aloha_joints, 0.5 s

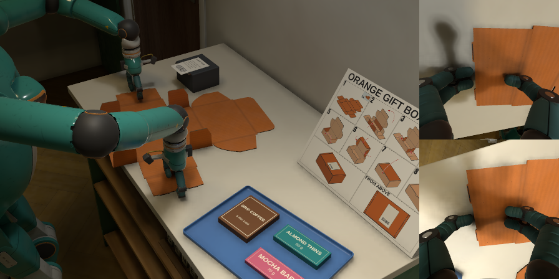R joints 90 64 -97 96 99 -60 -44, 477 -240 2, 0 10 -99, 0 99 10, 50, tips 0 -34 129, 12 32 130, -12 32 130. L joints 71 65 -70 96 -93 74 -44, 476 258 2, 1 -10 -100, 0 -100 10, 49, tips 0 33 130, 12 -33 130, -12 -33 130. Torso joints 479. Base. Camera 239 -1287 947, 25 76 -60, 95 -32 -1
[1.242, 1.141, -1.229, 1.681, -1.619, 1.285, -0.774, 0.39, 0.000, 0.033, 0.130, 0.012, -0.033, 0.130, -0.012, -0.033, 0.130, 1.570, 1.126, -1.693, 1.671, 1.722, -1.049, -0.763, 0.39, 0.000, -0.034, 0.129, 0.012, 0.032, 0.130, -0.012, 0.032, 0.130, 0.479, 0.000, 0.000, 0.000]

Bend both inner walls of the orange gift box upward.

[1.258, 1.152, -1.202, 1.701, -1.576, 1.300, -0.778, 0.39, 0.000, 0.033, 0.130, 0.012, -0.033, 0.131, -0.012, -0.033, 0.132, 1.583, 1.148, -1.659, 1.700, 1.756, -1.057, -0.764, 0.30, 0.000, -0.033, 0.132, 0.012, 0.032, 0.131, -0.012, 0.032, 0.131, 0.479, 0.000, 0.000, 0.000]
